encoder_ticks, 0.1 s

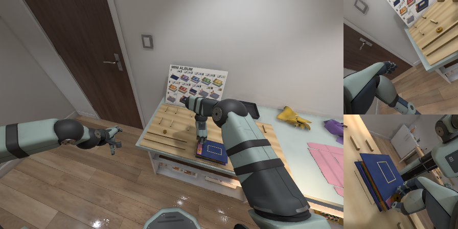R joints 109 -4 17 57 72 -87 129, 477 -186 68, -1 0 -100, -100 9 1, 16, tips 12 24 105, 20 53 105, 5 52 105, -8 36 47. L joints 136 54 43 131 56 19 -21, 458 248 117, -1 1 -100, -100 -1 1, 81, tips 13 25 94, 18 -104 95, 4 -105 96, -11 -105 93. Torso joints 680. Base. Camera 136 -3 616, 70 -4 -71, -6 -100 0
3289,2001,2237,2692,2862,1057,3512,16,12,24,105,20,53,105,5,52,105,-8,36,47,3601,2661,2539,3536,2684,2269,1805,81,13,25,94,18,-104,95,4,-105,96,-11,-105,93,680,0,0,2048

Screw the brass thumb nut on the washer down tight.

3289,2002,2238,2694,2860,1059,3509,1,14,32,103,20,49,104,5,49,104,-8,36,47,3601,2660,2540,3536,2684,2269,1806,81,13,26,94,18,-103,95,4,-105,96,-11,-104,93,680,0,0,2048
